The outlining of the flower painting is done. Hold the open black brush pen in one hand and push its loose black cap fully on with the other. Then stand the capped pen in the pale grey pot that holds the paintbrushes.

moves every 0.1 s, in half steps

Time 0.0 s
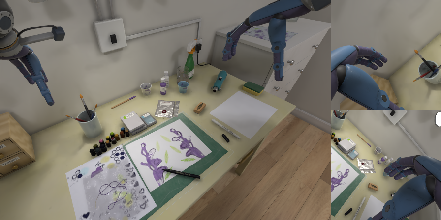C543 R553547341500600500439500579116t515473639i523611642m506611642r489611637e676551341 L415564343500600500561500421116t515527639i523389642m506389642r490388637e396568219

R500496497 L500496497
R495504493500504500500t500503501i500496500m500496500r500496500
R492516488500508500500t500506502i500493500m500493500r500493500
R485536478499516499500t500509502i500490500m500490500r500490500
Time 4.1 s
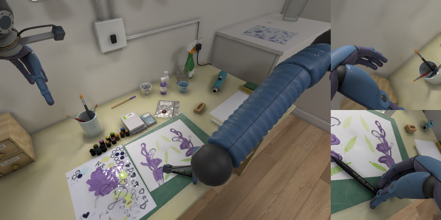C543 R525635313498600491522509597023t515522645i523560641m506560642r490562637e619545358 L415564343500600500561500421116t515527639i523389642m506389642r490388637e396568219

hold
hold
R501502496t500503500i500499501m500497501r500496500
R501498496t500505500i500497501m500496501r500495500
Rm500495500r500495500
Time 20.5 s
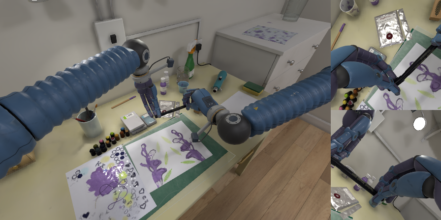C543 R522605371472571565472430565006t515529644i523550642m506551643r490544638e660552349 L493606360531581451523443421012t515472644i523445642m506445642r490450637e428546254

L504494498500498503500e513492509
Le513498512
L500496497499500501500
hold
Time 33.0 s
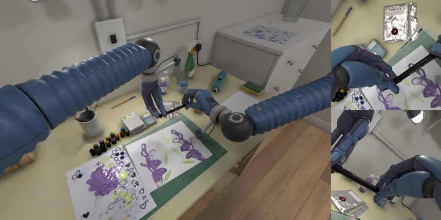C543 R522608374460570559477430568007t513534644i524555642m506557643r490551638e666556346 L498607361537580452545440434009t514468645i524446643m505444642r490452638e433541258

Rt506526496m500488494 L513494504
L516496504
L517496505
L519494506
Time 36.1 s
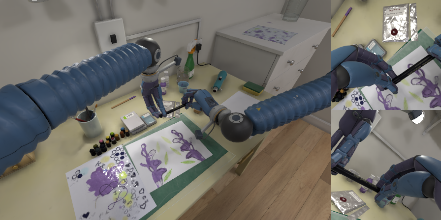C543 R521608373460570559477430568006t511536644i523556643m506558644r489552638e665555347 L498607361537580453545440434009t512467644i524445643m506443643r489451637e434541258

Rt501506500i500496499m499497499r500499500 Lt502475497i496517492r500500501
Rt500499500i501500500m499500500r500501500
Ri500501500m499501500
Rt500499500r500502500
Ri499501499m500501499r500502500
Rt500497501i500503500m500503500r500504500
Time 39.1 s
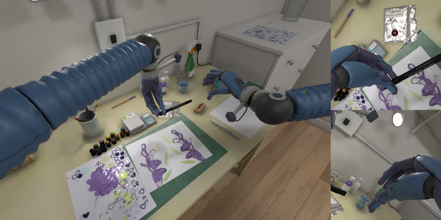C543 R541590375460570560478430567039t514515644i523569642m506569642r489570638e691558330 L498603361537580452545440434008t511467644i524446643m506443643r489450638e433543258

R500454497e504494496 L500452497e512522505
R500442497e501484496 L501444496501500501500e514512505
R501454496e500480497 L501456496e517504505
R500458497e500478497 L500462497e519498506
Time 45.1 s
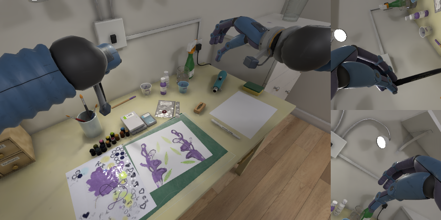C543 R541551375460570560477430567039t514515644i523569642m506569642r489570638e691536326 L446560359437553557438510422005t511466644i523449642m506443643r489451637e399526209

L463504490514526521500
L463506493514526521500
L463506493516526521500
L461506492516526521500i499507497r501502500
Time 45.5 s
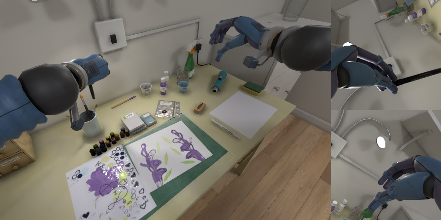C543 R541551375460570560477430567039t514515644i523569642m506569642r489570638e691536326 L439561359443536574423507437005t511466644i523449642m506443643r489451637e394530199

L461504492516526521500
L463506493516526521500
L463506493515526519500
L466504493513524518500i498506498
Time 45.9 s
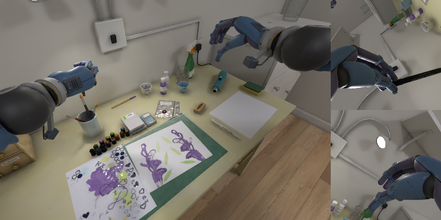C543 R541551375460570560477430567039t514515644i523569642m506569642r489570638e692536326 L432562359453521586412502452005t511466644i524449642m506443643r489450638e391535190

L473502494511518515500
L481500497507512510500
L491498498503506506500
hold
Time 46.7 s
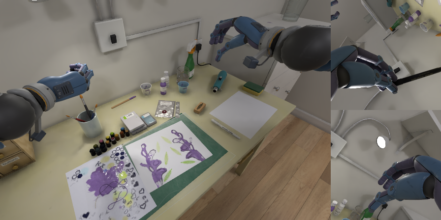C543 R541551375460570560477430567039t514515644i523569642m506569642r489570638e692536326 L429562359461514591408497461005t511466644i524449642m506443643r489451638e390536186

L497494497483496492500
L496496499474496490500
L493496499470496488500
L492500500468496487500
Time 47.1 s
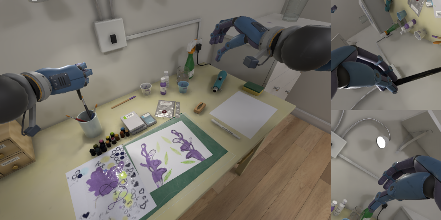C543 R541551375460570560477430567039t514515644i523569642m506569642r489570638e692536326 L428564359460531586409496459005t511466644i524449642m506443643r489451638e391513192

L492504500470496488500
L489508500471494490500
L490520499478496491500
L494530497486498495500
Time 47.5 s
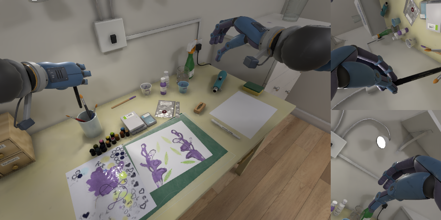C543 R541551375460570560477430567039t514515644i523569642m506569642r489570638e691536326 L425569359461552576410495457005t511466644i524449642m506443643r489451638e398487201

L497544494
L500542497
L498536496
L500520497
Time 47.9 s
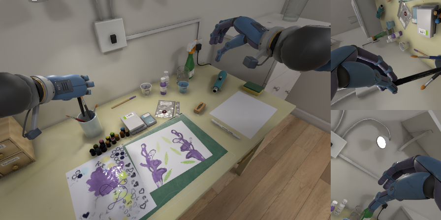C543 R541551375460570560477430567039t514515644i523569642m506569642r489570638e691536326 L425577359461553575410494457005t511466644i524449642m506443643r489451638e398492203

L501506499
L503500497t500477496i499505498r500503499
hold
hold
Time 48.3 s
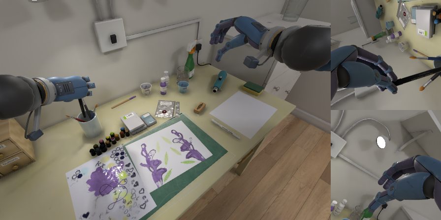C543 R541551375460570560477430567039t514515644i523569642m506569642r489570638e692536326 L426578359461553575410494457005t511466644i524449642m506443643r489451638e398493203

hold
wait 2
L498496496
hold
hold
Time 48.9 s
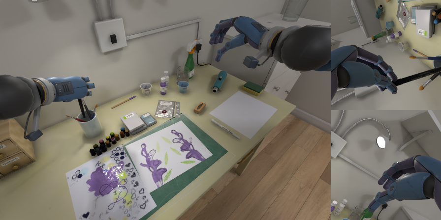C543 R541551375460570560477430567039t514515644i523569642m506569642r489570638e692536326 L425578359461553575410494457005t511466644i524449642m506443643r489451638e398493203

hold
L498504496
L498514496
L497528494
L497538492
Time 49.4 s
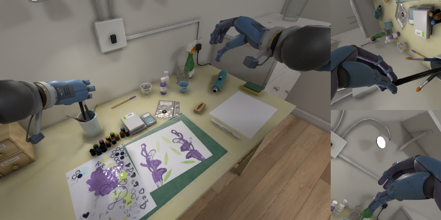C543 R541551375460570560477430567039t514515644i523569642m506569642r489570638e692536326 L425581358461553575410494457005t511466644i524449642m506443643r489451638e397497203

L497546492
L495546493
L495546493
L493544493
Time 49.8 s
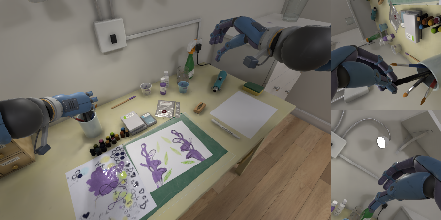C543 R541551375460570560477430567039t514515644i523569642m506569642r489570638e692536326 L424591357461553575410494457005t511466644i524449642m506443643r489451638e396507202

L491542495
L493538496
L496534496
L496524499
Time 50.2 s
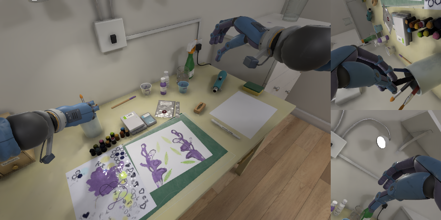C543 R541551375460570560477430567039t514515644i523569642m506569642r489570638e692536326 L423602357461553575410494457005t511466644i524449642m506443643r489451638e395516202

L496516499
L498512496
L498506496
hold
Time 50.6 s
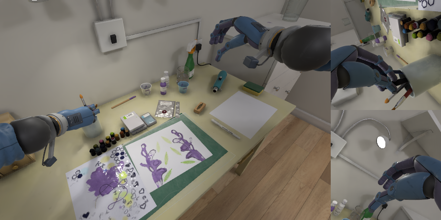C543 R541551375460570560477430567039t514515644i523569642m506569642r489570638e692536326 L422605357461553575410494457005t510466644i524449642m506443643r489451638e395519202

L500500497
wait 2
Lt501488499i499502499m500506497r500502499
Lt501500500i500500501m500501500r500501500
Lt500501500i500499500m500499500r500499500
hold
Lt499500500i500499499m500499499r500498500
Li500498500m500499500r500497500
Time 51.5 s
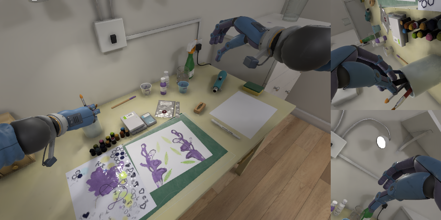C543 R541551375460570560477430567039t514515644i523569642m506569642r489570638e692536326 L422605357461553575410494457009t511468644i524447642m506441643r489451637e395520202

Lt500505501i500494500m500495500r500493500
L500500497t502510501i500490500m500493500r500487500
Lt503509501i499490500m500493499r501486500
Lt503505500i499493500r501488500
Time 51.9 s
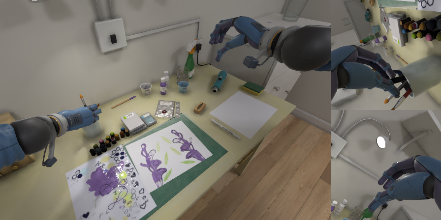C543 R541551375460570560477430567039t514515644i523569642m506569642r489570638e692536326 L422606357461553575410494457026t512476645i524438642m506433643r489440637e395520202

Li499499500r502492500
Lt502501500i500503500m500502500r501500500
L501492493m500504500r500504501
L505488486m500505500r499505501
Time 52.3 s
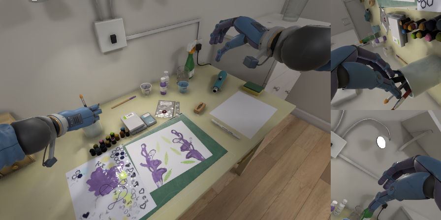C543 R541551375460570560477430567039t514515644i523569642m506569642r489570638e692536326 L422606357461553575410494457027t515478645i523438642m506434642r490435637e395520201

L510484477m500504500
L516480468m500503500r500502500
L520470461
L521454457
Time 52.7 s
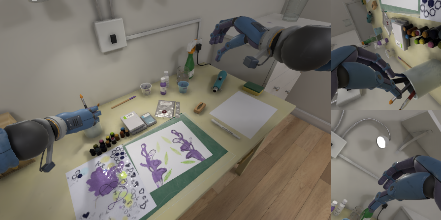C543 R541551375460570560477430567039t514515644i523569642m506569642r489570638e692536326 L425602351461553575410494457025t515478645i523439642m506439642r490438638e393518196

L525438452
L526422445
L525422449
L520434458
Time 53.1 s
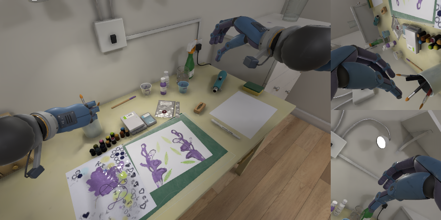C543 R541551375460570560477430567039t514515644i523569642m506569642r489570638e692536326 L431587340461553575410494457025t515478645i523439642m506439642r490438638e390506187

L513458474
L505480488
hold
hold
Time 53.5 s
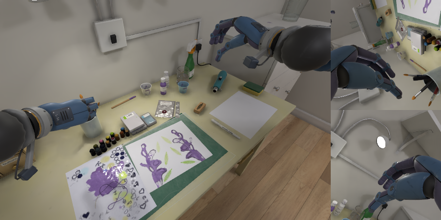C543 R541551375460570560477430567039t514515644i523569642m506569642r489570638e692536326 L432582337461553575410494457025t515478645i523439642m506439642r490438638e390501184

hold
hold
hold
hold
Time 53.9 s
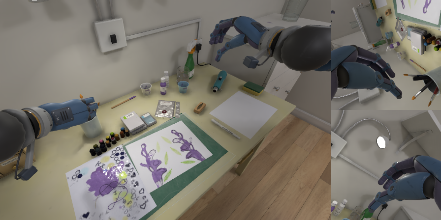C543 R541551375460570560477430567039t514515644i523569642m506569642r489570638e692536326 L432582337461553575410494457025t515478645i523439642m506439642r490438638e390501184

hold
hold
hold
hold
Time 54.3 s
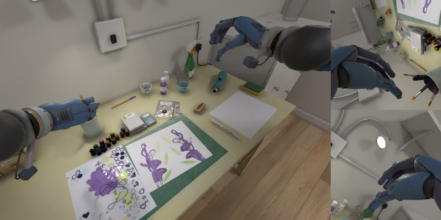C543 R541551375460570560477430567039t514515644i523569642m506569642r489570638e692536326 L432582337461553575410494457025t515478645i523439642m506439642r490438638e390501184

done
